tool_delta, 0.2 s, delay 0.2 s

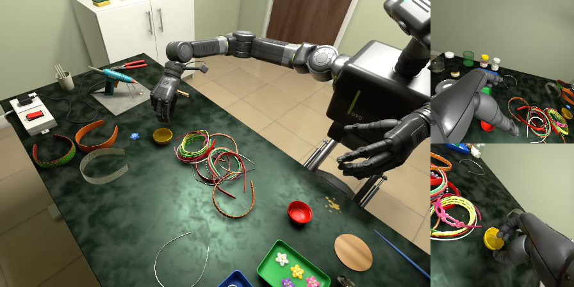R -136 579 662, -5 99 -14, -37 -15 -92, 26, tips 15 26 125, 24 67 126, 6 67 125, -10 40 66, -21 39 60. L 305 378 364, -72 61 34, 45 3 89, 96, tips 15 12 123, 21 -106 124, 4 -106 125, -13 -107 122, -28 -104 102. Camera 662, 4 73 68, 100 -5 0

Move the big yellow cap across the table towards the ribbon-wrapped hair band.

R494503527488500500501t500500500i500500500m500500500r500500500l500500500 L500500500500500500500
